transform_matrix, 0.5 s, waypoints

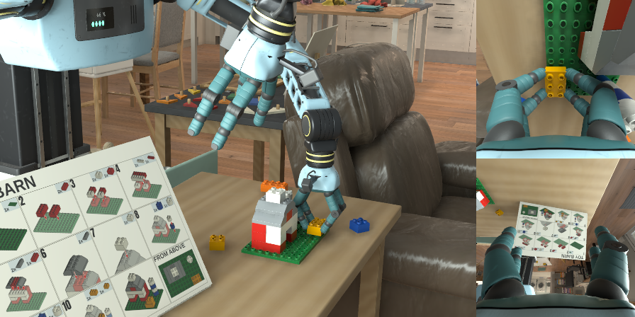R 531 -235 381, -39 -4 -92, 10 -99 0, 112, tips 19 -66 131, 19 66 131, -19 66 131, -19 -66 131. L 441 271 31, 1 1 -100, -99 -11 -1, 24, tips 19 20 129, 19 -21 130, -19 -20 131, -19 20 130. Base. Camera 1029 -1032 626, -50 81 -30, 85 52 1
right matrix: 0.915 0.105 -0.390 0.531 0.098 -0.994 -0.037 -0.235 -0.392 -0.004 -0.920 0.381; gripper: 0.112; thumb: 0.019 -0.066 0.131; index: 0.019 0.066 0.131; middle: -0.019 0.066 0.131; ring: -0.019 -0.066 0.131
left matrix: 0.107 -0.994 0.007 0.441 -0.994 -0.107 0.007 0.271 -0.007 -0.008 -1.000 0.031; gripper: 0.024; thumb: 0.019 0.020 0.129; index: 0.019 -0.021 0.130; middle: -0.019 -0.020 0.131; ring: -0.019 0.020 0.130
base: 0.000 0.000 0.000

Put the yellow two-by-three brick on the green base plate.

right matrix: 0.915 0.105 -0.390 0.530 0.098 -0.994 -0.037 -0.236 -0.392 -0.004 -0.920 0.381
left matrix: 0.107 -0.994 0.008 0.440 -0.994 -0.107 0.007 0.271 -0.007 -0.008 -1.000 0.020; gripper: 0.010; thumb: 0.019 -0.006 0.116; index: 0.019 0.021 0.103; middle: -0.019 0.022 0.102; ring: -0.019 -0.022 0.102
